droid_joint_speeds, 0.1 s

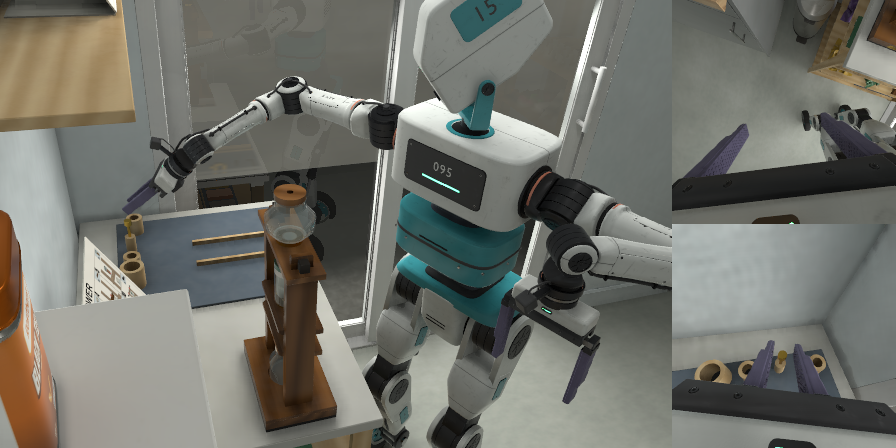R joints 77 87 -93 84 46 -44 -114, 511 -714 162, 53 -51 -67, -69 -72 1, 34. L joints 140 83 -124 124 -76 100 -139, 329 369 267, 0 0 -100, 0 -100 0, 128. Torso joints 387. Base. Camera 1129 647 1042, -60 -58 -54, -72 69 5

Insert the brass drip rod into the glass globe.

[-0.02, -0.03, -0.02, -0.07, 0.01, 0.05, 0.00, 0.73, 0.00, -0.01, 0.00, 0.00, 0.00, 0.00, 0.00, 0.00, 0.000, 0.000, 0.000, 0.00]
